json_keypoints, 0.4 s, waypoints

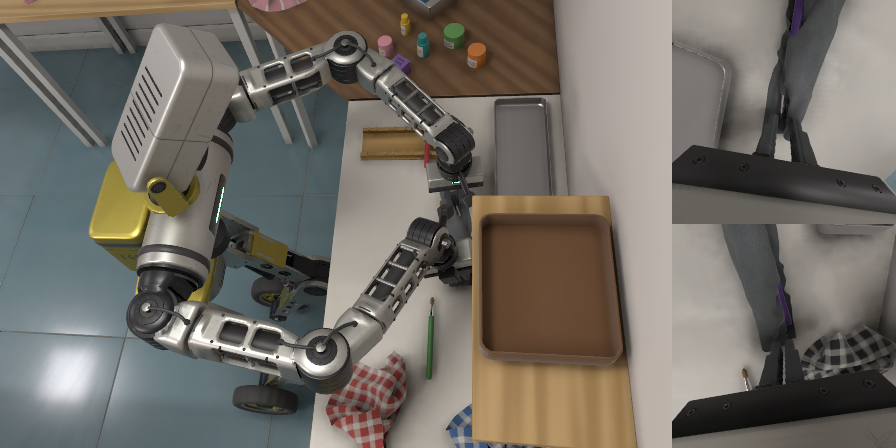R 554 -24 48, 29 6 -95, 95 12 30, 5. L 538 157 48, 0 0 -100, -99 -15 0, 18. Base. Camera 549 -502 1222, -20 44 -88, 98 10 -17
{"right": {"points": [519.1, -30.6, 162.5, 542.2, -25.1, 44.2, 566.3, -22.2, 51.7]}, "left": {"points": [538.1, 156.6, 167.9, 519.4, 154.1, 47.9, 557.0, 159.6, 47.9]}, "base": [0.0, 0.0, 0.000]}

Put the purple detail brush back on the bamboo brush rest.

{"right": {"points": [521.4, -31.3, 161.2, 543.7, -26.7, 42.8, 565.2, -24.6, 49.1]}, "left": {"points": [539.1, 146.6, 169.9, 520.5, 143.7, 49.9, 557.9, 150.2, 49.9]}, "base": [0.5, 0.1, 0.000]}
